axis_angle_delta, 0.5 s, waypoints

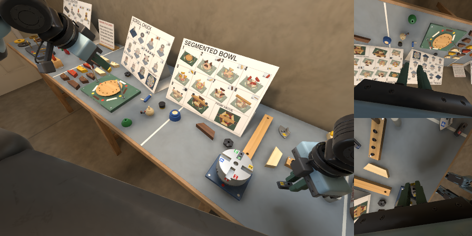R 363 -224 126, 0 0 -100, -97 -24 0, 13. L 467 380 316, 57 -1 -82, 30 94 19, 21. Base. Head 19 48. Camera 121 25 555, 64 21 -74, 32 -95 0

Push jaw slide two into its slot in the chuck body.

right position: -0.3 5.5 1.3; rotation: 0.01 0.01 -1.00 31.9; gripper: 0.0
left position: 0.0 0.0 0.0
base: 0.0 0.0 0.0
head: -0.1 0.0
